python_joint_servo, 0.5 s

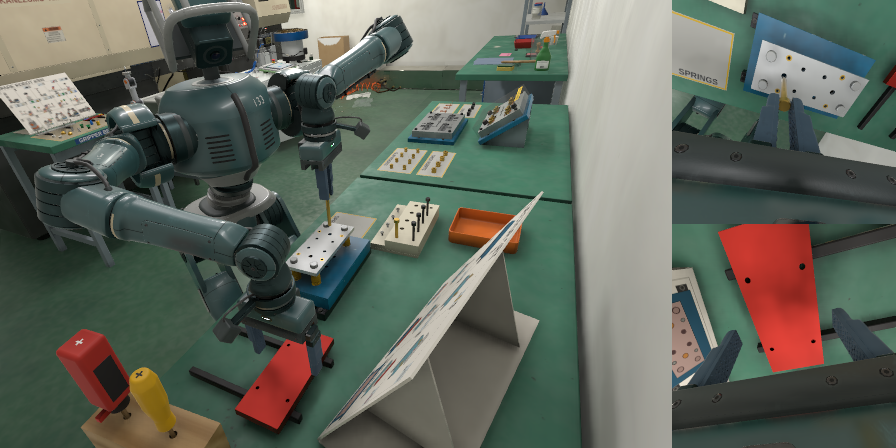R joints 99 32 -113 72 -76 76 -76, 564 -217 65, -1 0 -100, -92 -38 0, 100. L joints 122 23 -106 109 -63 79 108, 375 42 200, 0 0 -100, 48 -88 0, 13. Torso joints 352. Base. Camera 963 -400 565, -67 53 -52, 65 75 -9
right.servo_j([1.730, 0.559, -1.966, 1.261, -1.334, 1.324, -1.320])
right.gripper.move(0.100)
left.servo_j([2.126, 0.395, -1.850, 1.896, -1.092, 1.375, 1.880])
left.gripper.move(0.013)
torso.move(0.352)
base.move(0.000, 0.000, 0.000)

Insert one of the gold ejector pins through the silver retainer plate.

left.servo_j([2.100, 0.392, -1.871, 1.915, -1.127, 1.341, 1.896])
left.gripper.move(0.009)
